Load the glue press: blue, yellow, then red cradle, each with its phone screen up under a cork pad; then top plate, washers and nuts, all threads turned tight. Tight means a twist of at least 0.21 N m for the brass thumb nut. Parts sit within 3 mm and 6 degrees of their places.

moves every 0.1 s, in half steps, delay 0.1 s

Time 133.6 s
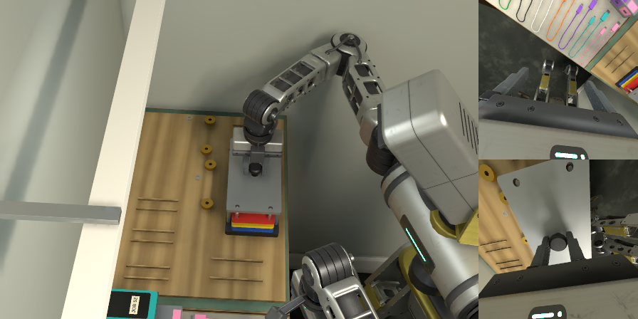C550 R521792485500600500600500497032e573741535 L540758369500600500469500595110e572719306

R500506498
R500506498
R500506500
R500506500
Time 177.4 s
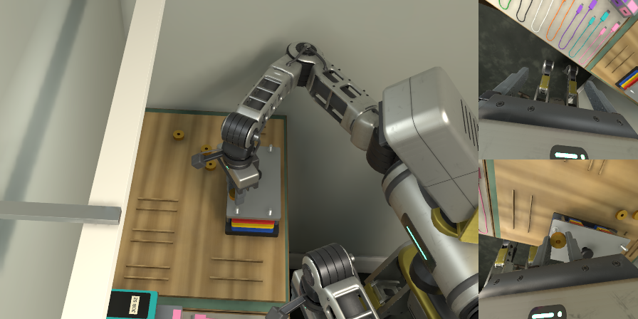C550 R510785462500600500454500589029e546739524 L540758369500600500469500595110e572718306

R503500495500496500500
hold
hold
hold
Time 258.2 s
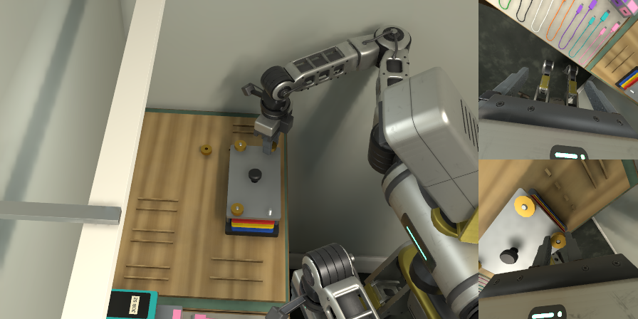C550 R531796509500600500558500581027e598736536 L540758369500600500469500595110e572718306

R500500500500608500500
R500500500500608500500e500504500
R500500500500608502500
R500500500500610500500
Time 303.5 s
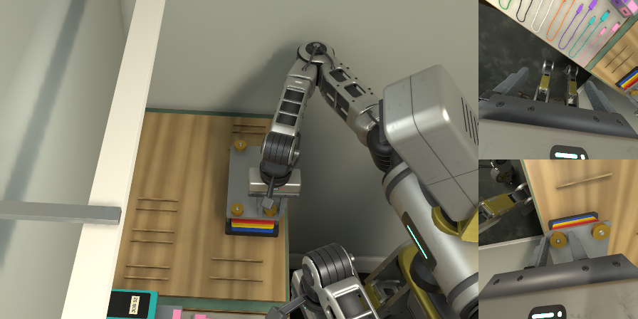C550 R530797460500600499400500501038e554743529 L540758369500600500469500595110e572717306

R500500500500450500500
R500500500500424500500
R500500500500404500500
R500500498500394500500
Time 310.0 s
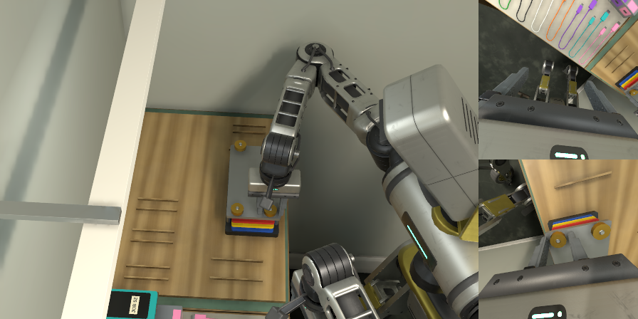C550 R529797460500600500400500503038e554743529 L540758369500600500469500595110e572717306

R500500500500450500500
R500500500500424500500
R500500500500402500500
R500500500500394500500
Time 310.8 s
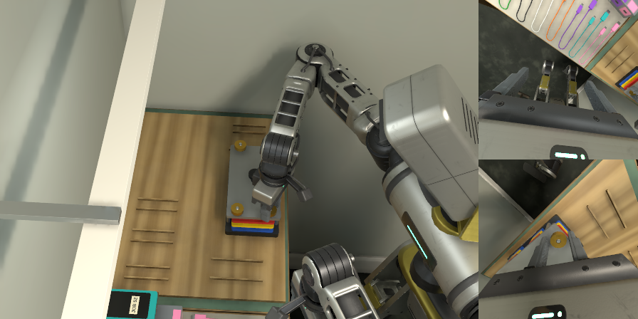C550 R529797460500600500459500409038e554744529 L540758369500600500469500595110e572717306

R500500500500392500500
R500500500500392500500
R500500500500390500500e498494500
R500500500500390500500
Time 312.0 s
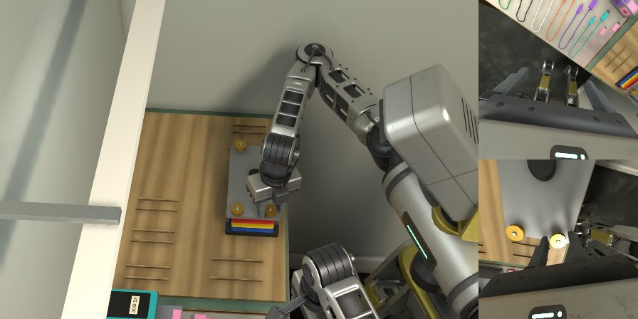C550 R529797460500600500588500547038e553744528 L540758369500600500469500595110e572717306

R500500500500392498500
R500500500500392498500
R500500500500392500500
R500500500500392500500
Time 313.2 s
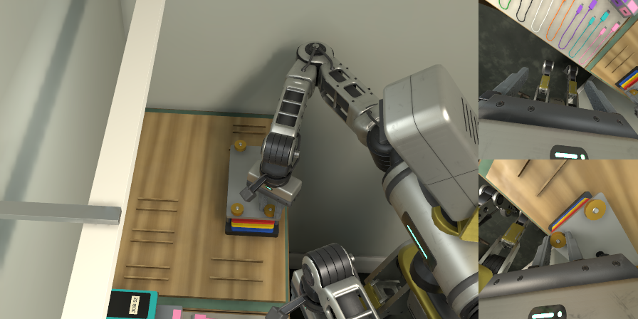C550 R530797460500600500417500556028e554743529 L540758369500600500469500595110e572717306

R500500500500598500500
R500500500500608500500
R500500500500608500500
R500500500500608500500
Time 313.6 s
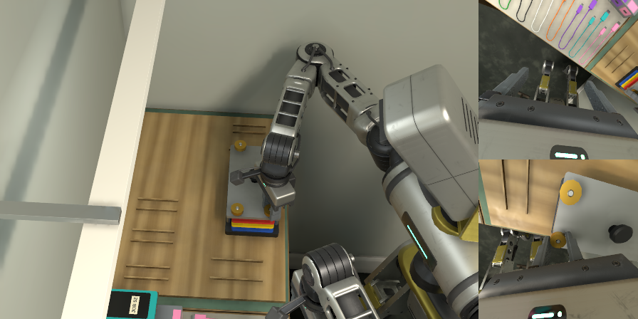C550 R530797460500600500470500595028e554743529 L540758369500600500469500595110e572717306

R500500500500608500500
R500500500500608500500
R500500500502608500500
R500500502502608500500
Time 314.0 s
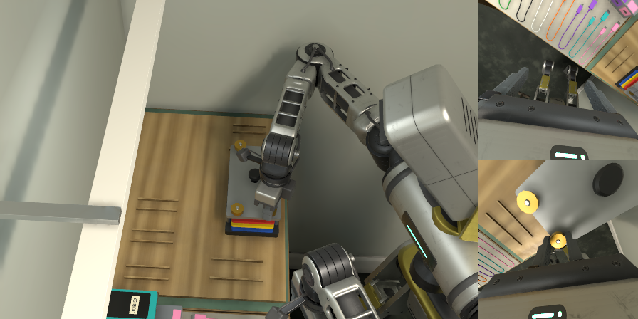C550 R530797460500600500550500587028e554744528 L540758369500600500469500595110e572717306

R500500502500610502500
R500500502500610502500
R500500500500608500500
R500500500500608500500e496494499
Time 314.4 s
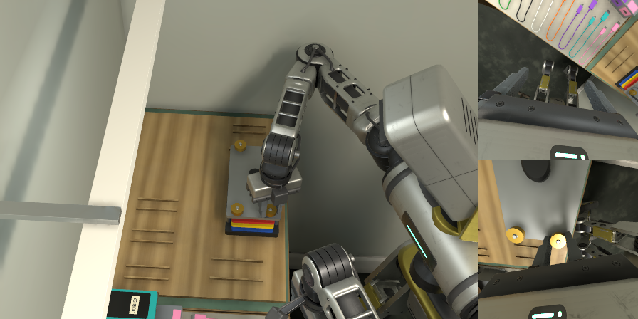C550 R529797460499600500598501522027e554744528 L540758369500600500469500595110e572717306

R500500500500608500500
R500500500500608500500
R500500500500608500500
R500500500500608500500
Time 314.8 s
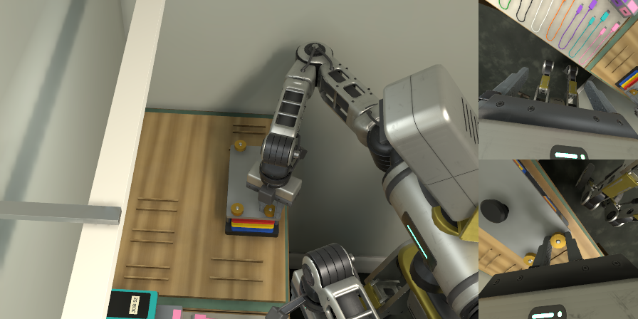C550 R529797460500600500582500443027e553743528 L540758369500600500469500595110e572717306

R500500500500610500500
R500500500500608500500
R500500500500608500500
R500500500500608500500
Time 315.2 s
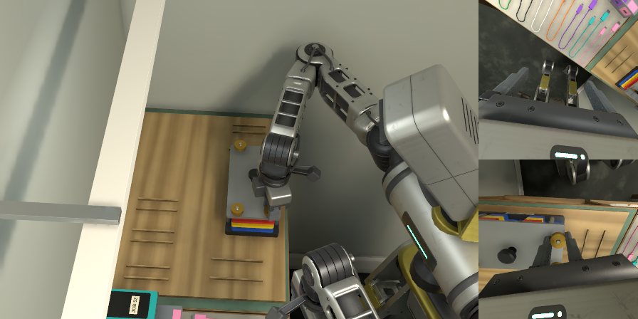C550 R530797460500600500514500401027e553743528 L540758369500600500469500595110e572717306

R500500500500608502500
R500500500500608502500
R500500500500608500500
R500500500500610500500
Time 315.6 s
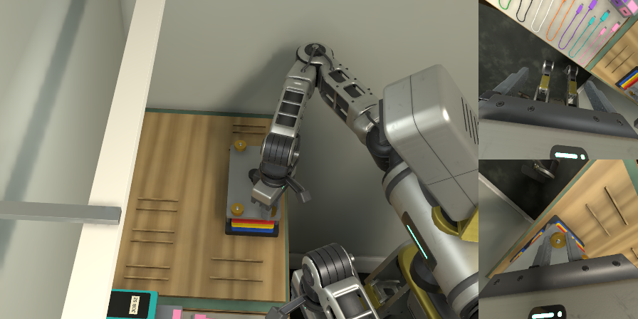C550 R530797460500600500437500423027e554744529 L540758369500600500469500595110e572717306

R500500500500606500500
R500500500500586500500
R500500500502560500511
R500500502502532500500
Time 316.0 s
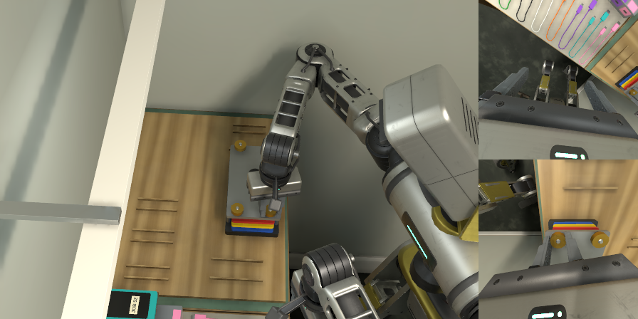C550 R529797460500600499401500488027e554744529 L540758369500600500469500595110e572717306

R500500500500510500500
hold
R500500500500500500500
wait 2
R500500500500476500500
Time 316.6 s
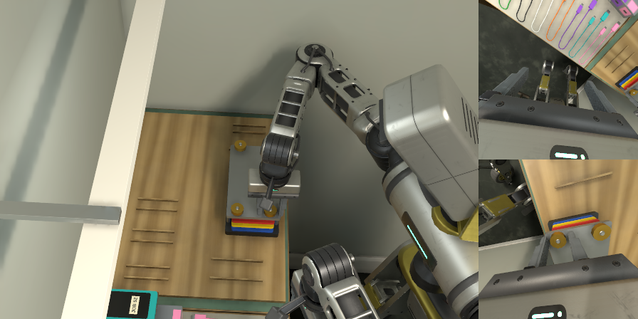C550 R529797460500600500400500502038e553744528 L540758369500600500469500595110e572717306

R500500500500450500500
R500500500500424500500
R500500500500402500500
R500500500500394500500e498492502
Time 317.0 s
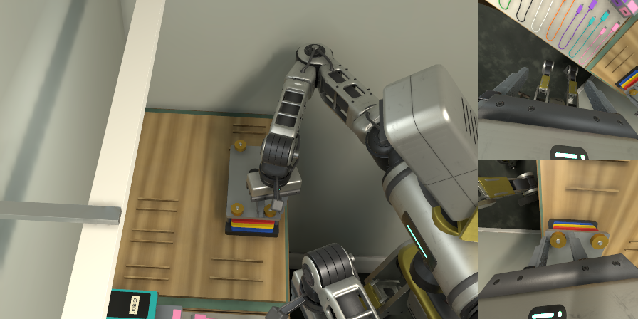C550 R529797460500600500405500468038e553744528 L540758369500600500469500595110e572717306

R500500500500392500500
R500500500500392500500
R502500500500392498500
R500500500500392498500
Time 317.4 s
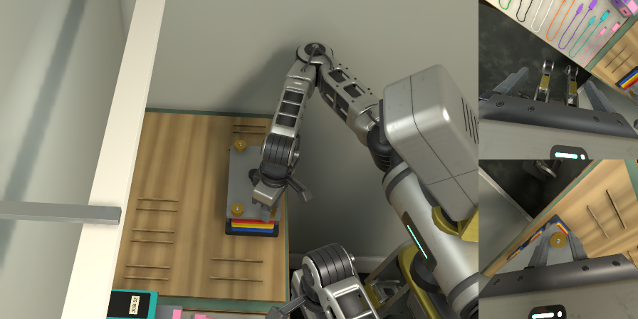C550 R529797460500600500459500409038e553743528 L540758369500600500469500595110e572717306

R498500500500392500500
R500500500500392500500
R502500500500392500500
R500500500500392500500
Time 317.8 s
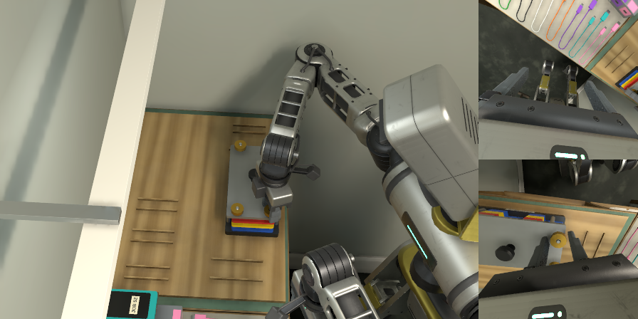C550 R529797460500600500539500408038e553743528 L540758369500600500469500595110e572717306

R500500500500392500500
R500500500500392498500
R500500500500392498500
R500500500500392500500
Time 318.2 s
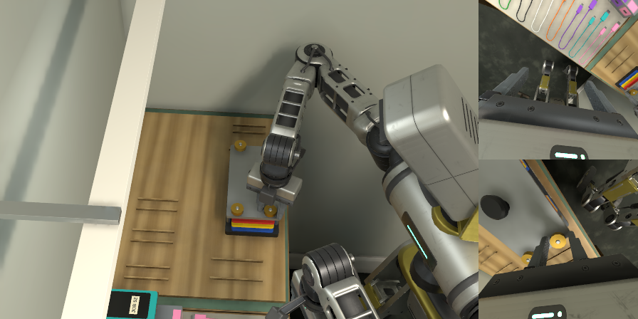C550 R530797460500600501594500467038e553744528 L540758369500600500469500595110e572717306

R500500500500392500500
R500500500500392498500
R500500500500392498500
R500500500500392500500
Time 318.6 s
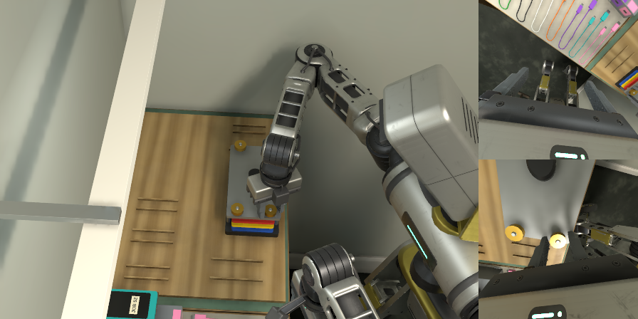C550 R530797460500600501588500547038e553744528 L540758369500600500469500595110e572717306

R500500500500392500500
R500500500500392498500
R500500500500392498500
R500500500500390500500e501492504
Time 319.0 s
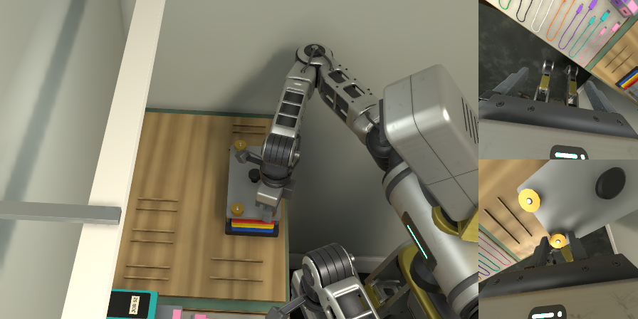C550 R530797460500600500526500597038e553744528 L540758369500600500469500595110e572717306

R500500500500390500500
R500500500500392500500
R500500500500396498500
R500500500500416500500
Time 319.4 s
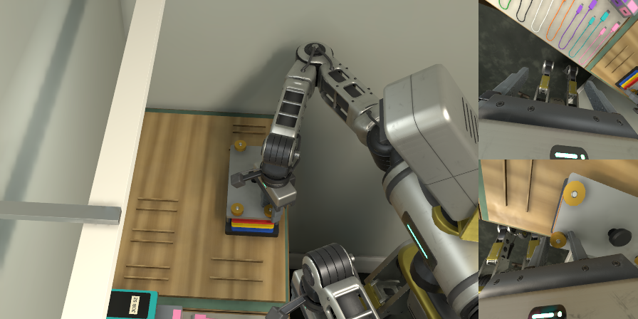C550 R530797460500600500446500584038e553743528 L540758369500600500469500595110e572717306

R500500500500444500462
R500500500500490500500
R500500500500536500500
R500500500500574500500
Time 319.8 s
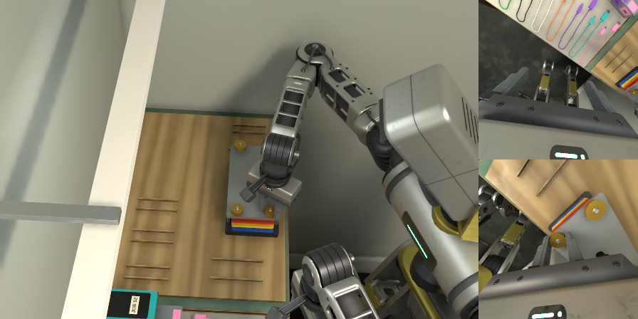C550 R529797460500600500417500556028e553743528 L540758369500600500469500595110e572717306

R500500500500598500500
R500500500500606500500
R500500500500608500500
R500500500500610500500
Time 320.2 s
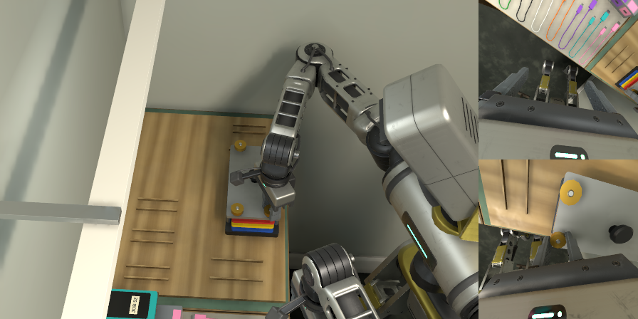C550 R530797460500600500470500595028e553743528 L540758369500600500469500595110e572717306

R500500500500608500500
R500500500500608502500
R500500500500608502500
R500500500500608500500
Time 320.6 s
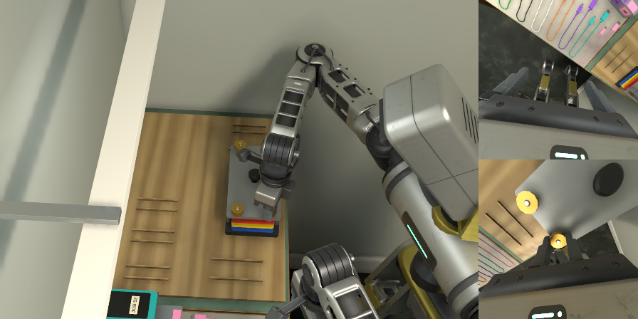C550 R530797460500600500550500587028e554744528 L540758369500600500469500595110e572717306

R500500500500608500500
R500500500500610500500
R500500502500610500500e500496502
R500500502500608500500
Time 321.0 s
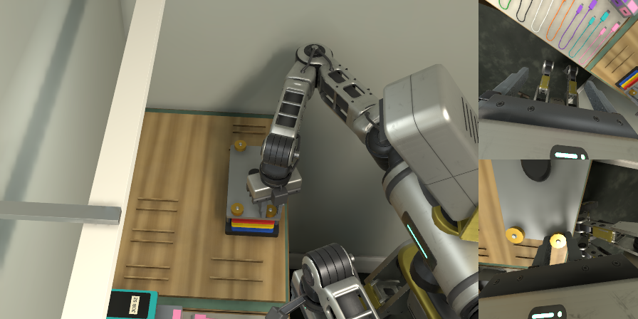C550 R529797460500600500598500522028e553744528 L540758369500600500469500595110e572717306

R500500500500608500500
R500500500500608500500
R500500500500608500500
R500500500500608500500
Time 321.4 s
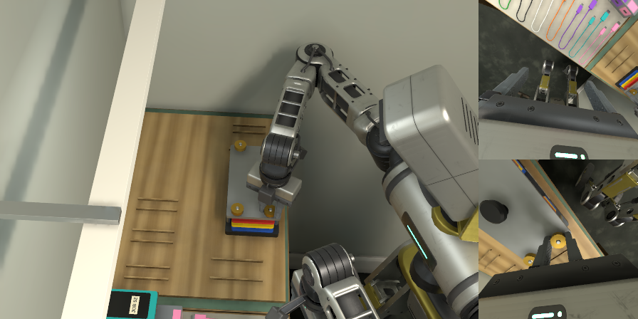C550 R530797460500600500582500443027e554744528 L540758369500600500469500595110e572717306

R500500500500608500500
R500500500502608500500
R500500500502610500500
R500500500502610500500e496494501
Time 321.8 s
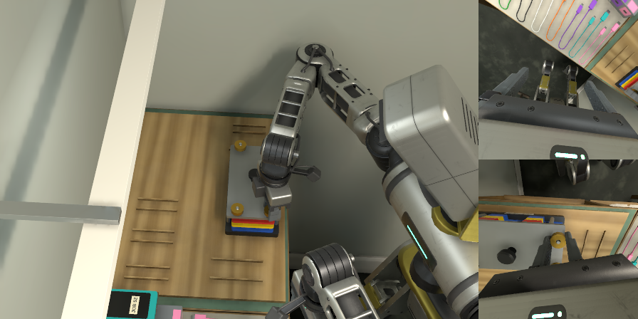C550 R530797460500600500514500401027e554744528 L540758369500600500469500595110e572717306

R500500500502608500500
R500500500502608500500
R500500502502608500500
R500500502502608500500
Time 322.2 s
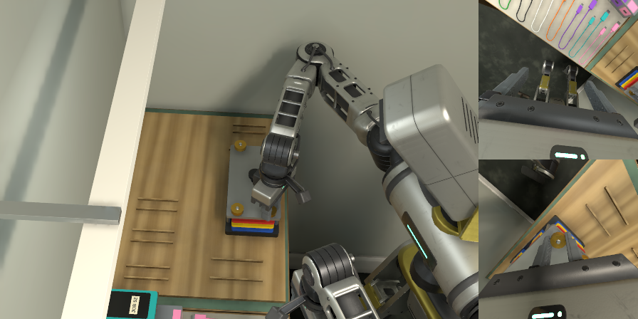C550 R530797460500600499436500423027e554743529 L540758369500600500469500595110e572717306

R500500502502604500500
R500500502502586500500
R500500502502562500511
R500500502502532500500
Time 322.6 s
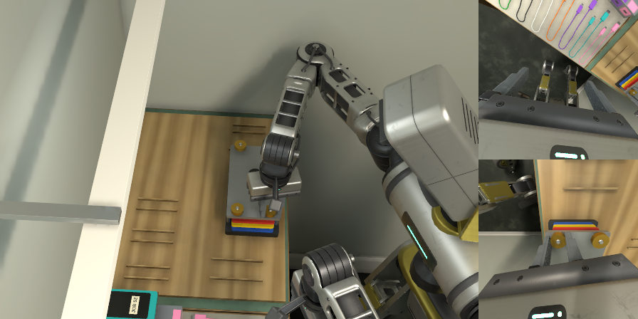C550 R529797460500600499401500488027e554743529 L540758369500600500469500595110e572717306

R500500500500510500500
hold
hold
hold
R500500500500478500500
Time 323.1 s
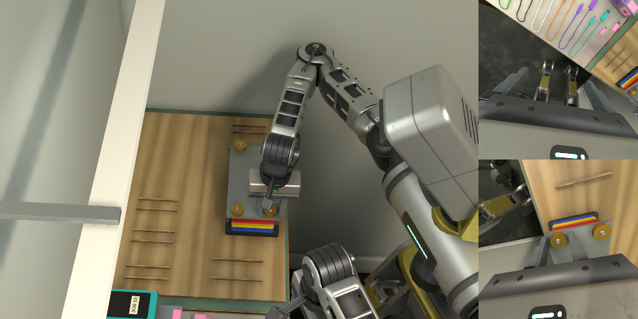C550 R530797460500600499400500502038e554743529 L540758369500600500469500595110e572717306

R500500500500452500500
R500500500500426500500
R500500500500408500500
R500500500500400500500
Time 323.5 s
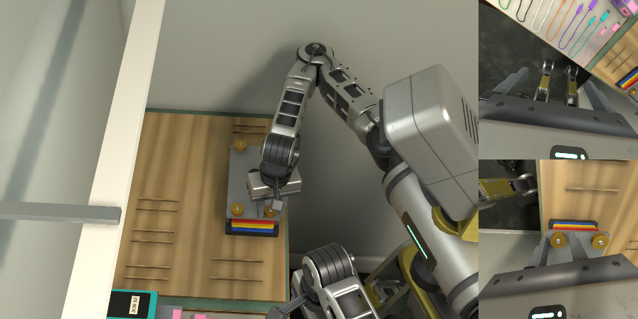C550 R530797460500600499405500469038e554743529 L540758369500600500469500595110e572717306

R500500500500398500500
R500500500500396500500
R500500500500396500500
R500500500500398500500
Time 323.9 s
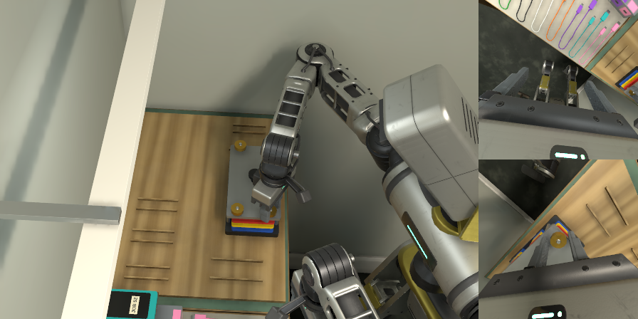C550 R530797460500600500454500411038e554744529 L540758369500600500469500595110e572717306

R500500500500398500500
R500500500500396500500
R500500500500396500500
R500500500500396500500
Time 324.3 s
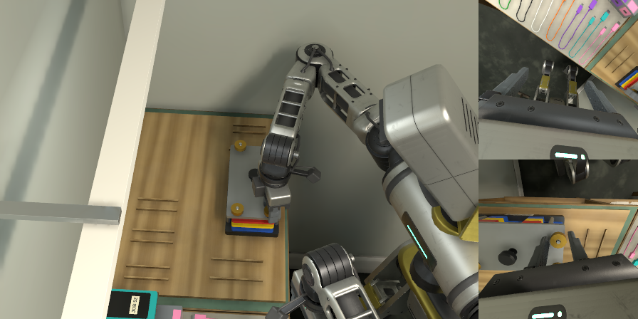C550 R529797460500600500530500405038e554744528 L540758369500600500469500595110e572717306

R500500500500398500500e498494500
R500500500500398500500
R500500500500396500500
R500500500500396500500
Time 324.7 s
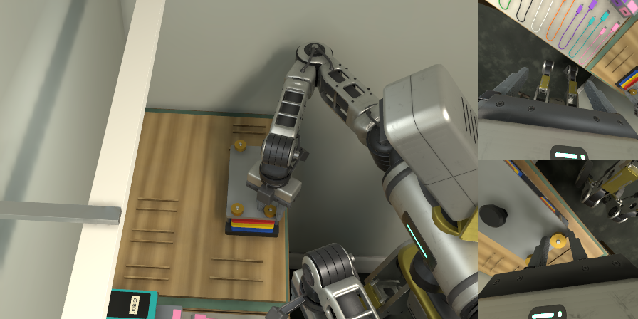C550 R529797460500600500589500454038e553743528 L540758369500600500469500595110e572717306

R500500500500398500500
R500500500500398500500
R500500500500396498500
R500500500500396498500
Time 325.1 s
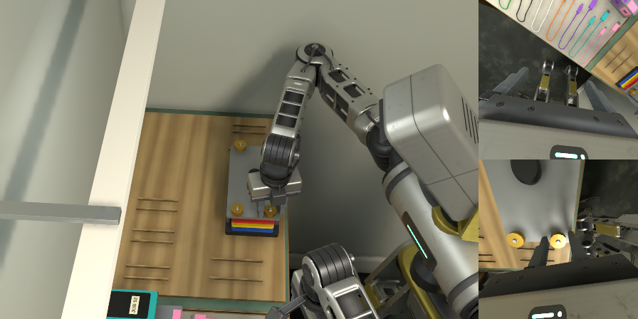C550 R530797460500600500595500531038e553743528 L540758369500600500469500595110e572717306

R500500500500398500500
R500500500500398500500
R500500500500396500500
R500500500500396500500
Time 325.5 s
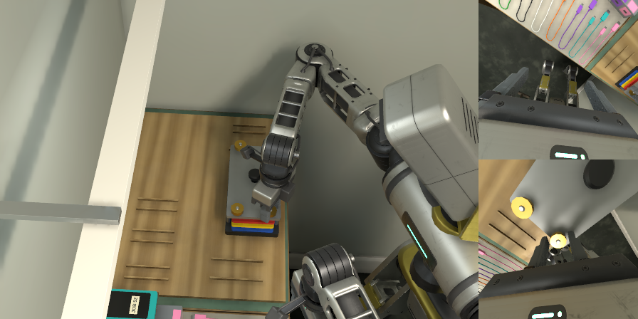C550 R530797460500600500545500589038e553744528 L540758369500600500469500595110e572717306

R500500500500398500500
R500500500500398500500
R500500500500400500500
R500500500500418500500
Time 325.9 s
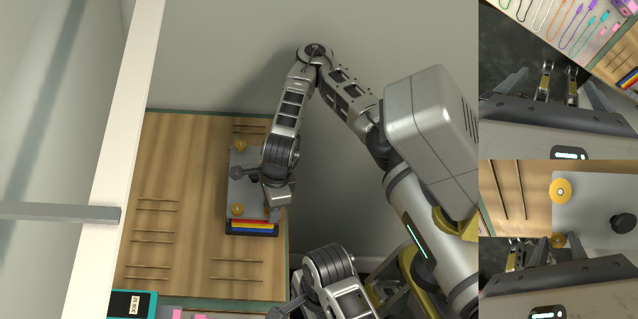C550 R529797460500600500468500595038e554744528 L540758369500600500469500595110e572717306

R500500500500442500500
R500500500500470500500
R500500500500490500500
hold
